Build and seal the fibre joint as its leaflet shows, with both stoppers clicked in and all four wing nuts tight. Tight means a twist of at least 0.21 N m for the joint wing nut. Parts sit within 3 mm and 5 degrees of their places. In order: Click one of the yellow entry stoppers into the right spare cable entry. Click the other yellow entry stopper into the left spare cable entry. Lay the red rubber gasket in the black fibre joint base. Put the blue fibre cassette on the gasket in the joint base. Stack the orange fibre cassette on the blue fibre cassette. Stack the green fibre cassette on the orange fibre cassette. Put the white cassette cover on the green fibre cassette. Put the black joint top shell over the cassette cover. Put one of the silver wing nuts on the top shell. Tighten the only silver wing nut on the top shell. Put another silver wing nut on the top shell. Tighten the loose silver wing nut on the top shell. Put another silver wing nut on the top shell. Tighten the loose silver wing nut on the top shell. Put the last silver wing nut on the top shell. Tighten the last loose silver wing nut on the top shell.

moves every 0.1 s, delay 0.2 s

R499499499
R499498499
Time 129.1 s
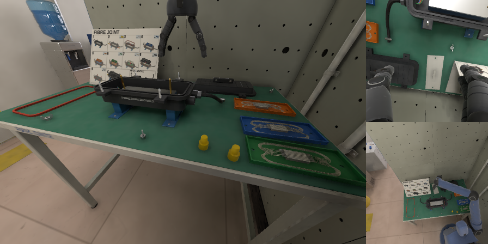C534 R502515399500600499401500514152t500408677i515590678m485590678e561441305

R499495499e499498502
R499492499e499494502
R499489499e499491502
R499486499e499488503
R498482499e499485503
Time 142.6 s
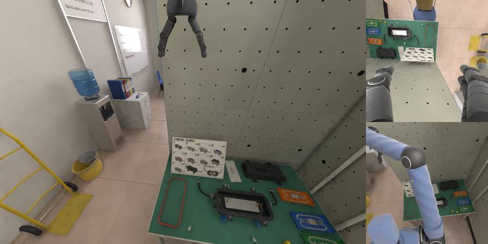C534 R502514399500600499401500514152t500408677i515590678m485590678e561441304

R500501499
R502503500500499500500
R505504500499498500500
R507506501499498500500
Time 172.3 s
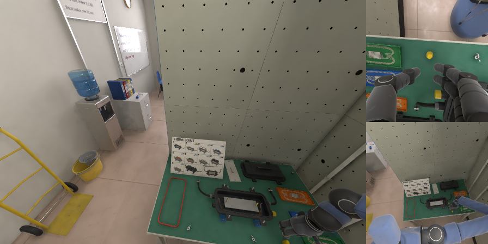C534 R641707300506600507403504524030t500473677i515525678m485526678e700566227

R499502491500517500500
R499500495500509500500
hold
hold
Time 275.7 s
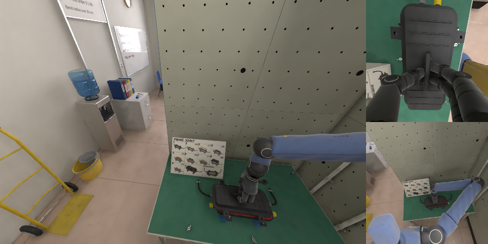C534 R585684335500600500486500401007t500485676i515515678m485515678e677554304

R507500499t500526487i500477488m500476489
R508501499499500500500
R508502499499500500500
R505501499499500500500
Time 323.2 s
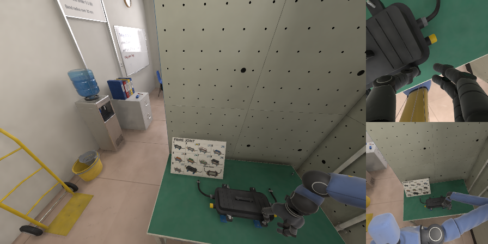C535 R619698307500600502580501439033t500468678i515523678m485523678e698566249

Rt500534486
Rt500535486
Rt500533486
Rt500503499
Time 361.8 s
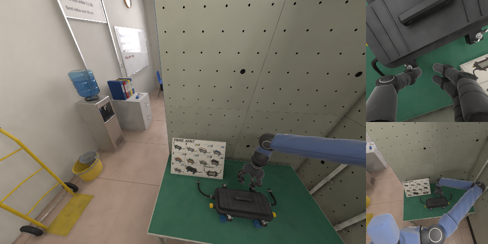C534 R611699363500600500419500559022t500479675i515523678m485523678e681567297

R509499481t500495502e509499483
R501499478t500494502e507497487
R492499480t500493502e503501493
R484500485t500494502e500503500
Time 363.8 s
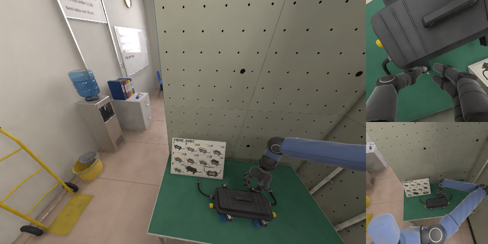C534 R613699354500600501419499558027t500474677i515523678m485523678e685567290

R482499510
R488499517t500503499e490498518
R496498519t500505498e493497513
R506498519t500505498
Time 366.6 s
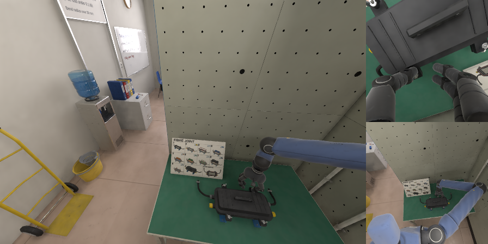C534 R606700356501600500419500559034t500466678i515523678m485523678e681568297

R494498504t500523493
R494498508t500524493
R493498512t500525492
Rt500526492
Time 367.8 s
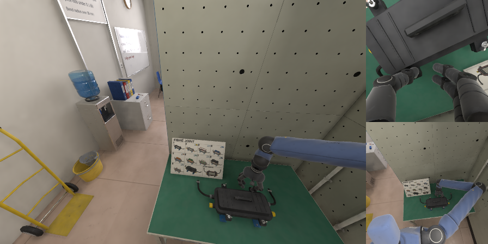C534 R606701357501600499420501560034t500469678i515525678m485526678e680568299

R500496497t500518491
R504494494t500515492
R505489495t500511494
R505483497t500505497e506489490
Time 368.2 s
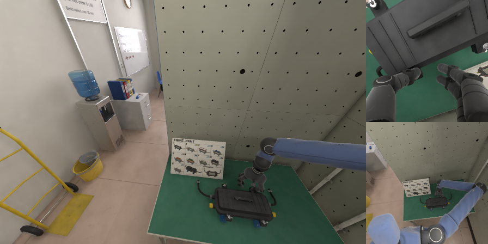C534 R608700353500600500419500559033t500480671i515535678m485535678e682568294

R503479497t500494502e505487492
R500475497t500483506
R496466494t500483506
R494457491499501499500t500487504
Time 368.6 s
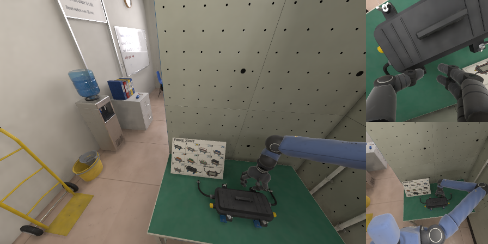C534 R609692353500600501419499558037t500476673i515535678m485535678e685563291

R492451488
R491452486e503478492
R492460487499501499500e502475495
R493470490e500476498
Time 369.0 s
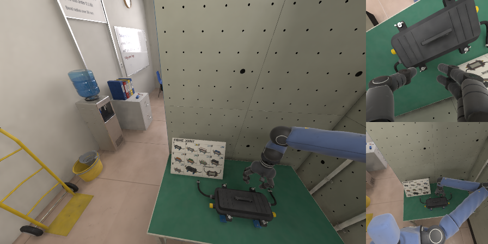C534 R607672348501600501419500559049t500463676i515535678m485535678e687556287

R495483494e499484499
hold
hold
R499499499499500500500
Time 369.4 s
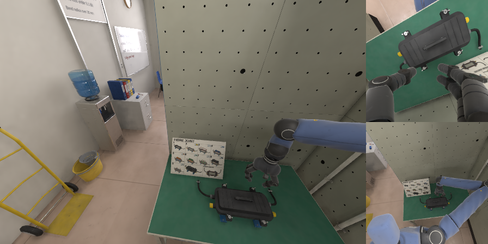C534 R606665346501600501420501560050t500463676i515535678m485535678e687547287

hold
Rt500501500i500499500m500499500
R492502504t500510500i500491500m500490500e496494508
R482507509t500512500i500489500m500488500e487489523
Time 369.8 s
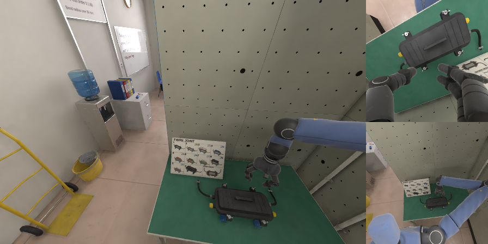C534 R605665346501600500420501560048t500464676i515534678m485535678e686547287

R470514517t500505499i500496499m500497499e481496536
R460521522t500501500i500499500m500499500e475507545
R454526525500499501500t500503500i500498500m500498500e471513548
R451528526t500514496i500489498m500489498e466517549
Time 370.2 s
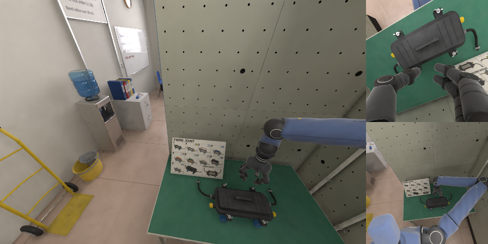C534 R594672352501600499420502560033t500472676i515527677m485528677e677545303

R452529525t500500501i500500501m500500501e467520545
R453530525t500502500i500499500m500499500e466521542
R460532521t500495502i500502501m500502501
R468534516501499501500
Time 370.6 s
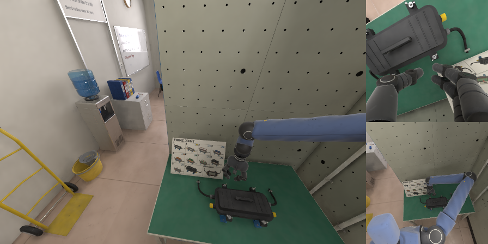C534 R572687364501600498419501559024t500477676i515524678m485524678e661553324

R481529509e488529511
R492524503e499525501
R502514498e505515495
R508504496
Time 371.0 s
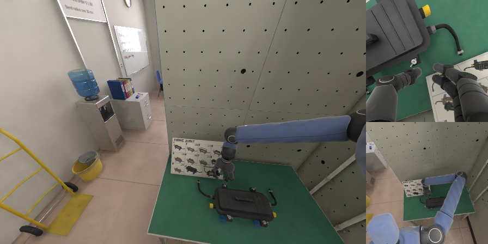C535 R566698368500600498419501558026t500475676i515524678m485524678e653563331

R509498495
R508498494
R506499492
R505499491
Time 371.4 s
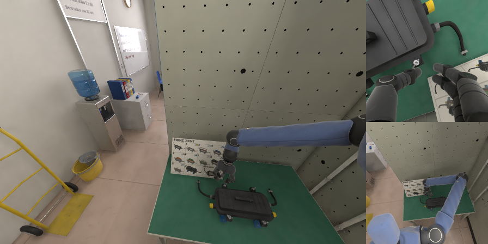C534 R569699367500600499419500558023t500478676i515524678m485524678e656564329

R503499491t500493502
Rt500490503
Rt500487504
Rt500485504
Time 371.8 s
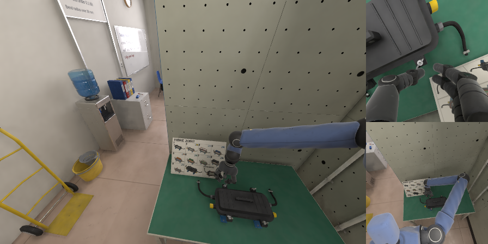C535 R571699365499600500419499558018t500484674i515524678m485524678e658564326

Rt500484504
Rt500482504
Rt500481505
R501498493t500480505
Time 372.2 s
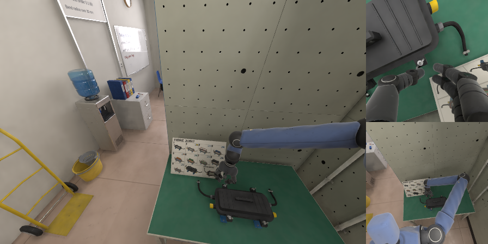C535 R571699365499600500419499558019t500482674i515524678m485524678e658564326

R502499491t500479505
R502499490t500478505
Rt500476505
Rt500475505
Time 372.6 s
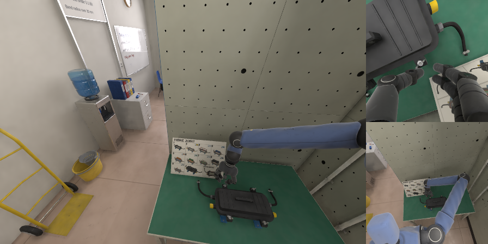C535 R571699364499600501419499558020t500481675i515524678m485524678e659564325

Rt500474505
Rt500473505
Rt500472505
Rt500471505
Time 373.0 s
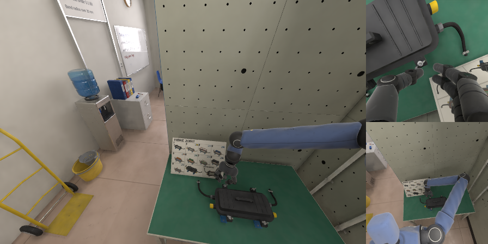C535 R571699364499600501419499558021t500480675i515524678m485524678e659564325

R502499493t500464503i500506500m500506500
R502500496t500455501i500512500m500512500
R500500499t500455500
R495499505t500486499
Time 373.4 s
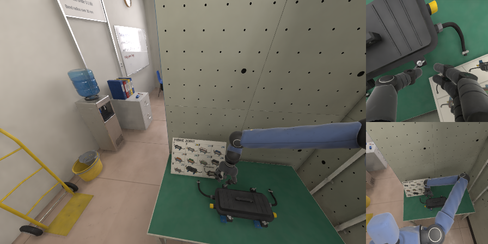C535 R571699364499600500418500558049t500458678i515529678m485529678e659564326

R491494509t500517500
R491489507t500524500
R494483503t500518500
R497476499
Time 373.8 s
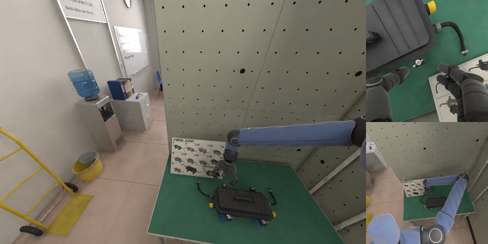C534 R568696367500600499419500558056t500457677i515535678m485535678e656564329

R499468494t500504500e507481495
R500458487e509474491
R499451481501500500500e512471487
R499451477e516474483
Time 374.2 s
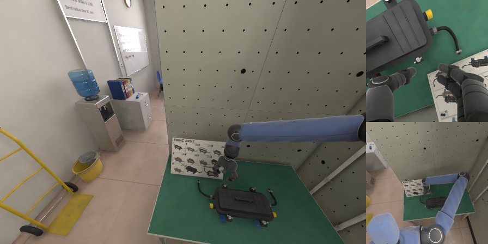C534 R568682364499600500419499558050t500463677i515536678m485536678e658556327

R500456477e514476484
R500467483499500500500e509478488
R499478489e504480493
R499490494e502489496
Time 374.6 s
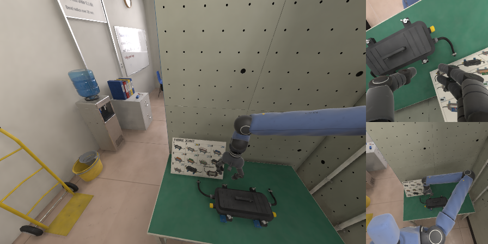C534 R569666357499600502419498558050t500463677i515536678m485536678e663544322

hold
hold
hold
hold
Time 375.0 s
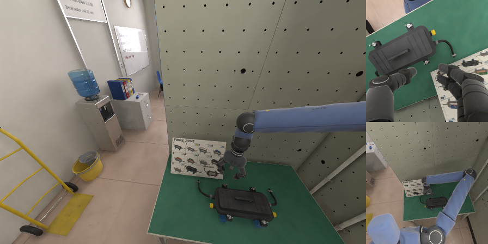C534 R569664355499600501419499558050t500463677i515536678m485536678e663541321

hold
R498498499
hold
hold
hold
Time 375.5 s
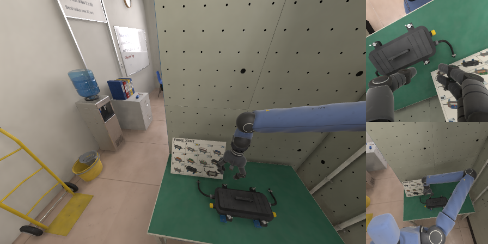C534 R569664355499600500419499558050t500463677i515536678m485536678e663541321

hold
hold
hold
hold
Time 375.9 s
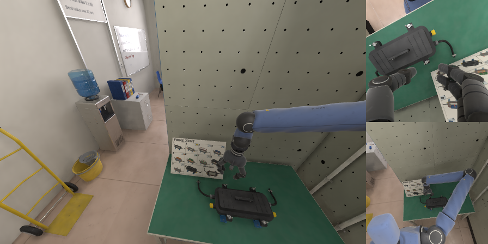C534 R569664355499600500419499558050t500463677i515536678m485536678e663541321

hold
hold
hold
hold
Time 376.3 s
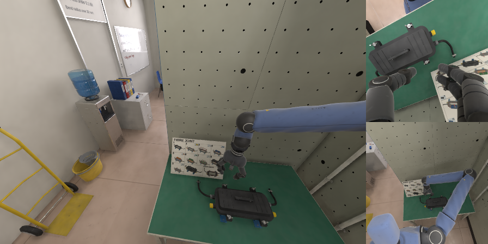C534 R569664355499600500419499558050t500463677i515536678m485536678e663541321

done
